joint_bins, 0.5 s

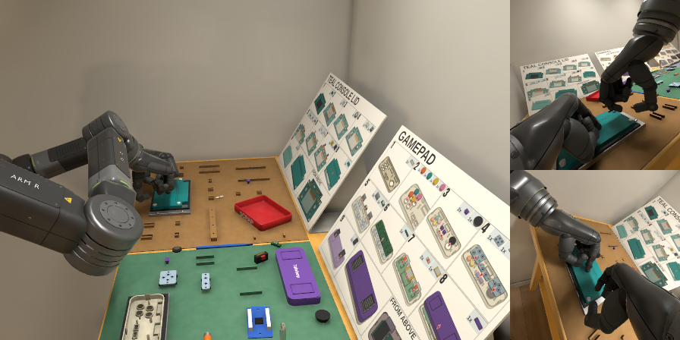R joints 54 7 -75 103 22 -87 60, 407 102 37, 0 0 -100, 92 38 0, 11, tips 17 28 106, 18 63 108, 6 43 74, -10 41 66, -22 39 60. L joints 3 21 2 103 79 -57 -33, 447 161 26, 18 -63 -76, -77 39 -51, 0, tips 21 -44 80, 17 -48 125, 6 -43 74, -10 -40 66, -22 -39 60. Torso joints 332. Base. Camera 279 -889 538, 33 85 -41, 93 -36 -1

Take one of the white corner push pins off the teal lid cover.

128 128 128 127 128 129 128 20 129 132 129 128 131 129 128 128 129 128 127 129 128 128 129 128 128 128 128 128 128 128 0 128 128 128 128 129 128 128 128 128 128 128 128 128 128 128 128 128 128 128
